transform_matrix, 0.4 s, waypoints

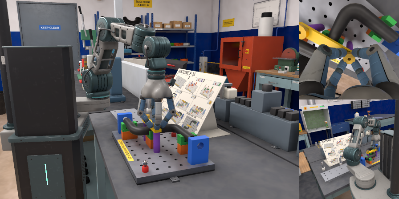R -258 -404 131, 0 1 -100, -100 -2 0, 22, tips 0 -21 156, 22 0 157, 0 20 156, -20 0 157. Base. Camera -1079 -319 401, 97 -7 -22, -8 -100 -1
matrix: 0.018 -1.000 0.003 -0.258 -1.000 -0.018 0.007 -0.404 -0.007 -0.003 -1.000 0.131; gripper: 0.022; thumb: 0.000 -0.021 0.156; index: 0.022 0.000 0.157; middle: 0.000 0.020 0.156; ring: -0.020 0.000 0.157
base: 0.000 0.000 0.000

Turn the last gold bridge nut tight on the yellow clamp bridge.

matrix: -0.780 -0.625 0.001 -0.257 -0.625 0.780 0.003 -0.406 -0.003 0.002 -1.000 0.133; gripper: 0.008; thumb: 0.000 -0.010 0.151; index: 0.004 0.000 0.148; middle: 0.000 0.004 0.148; ring: -0.003 0.000 0.148
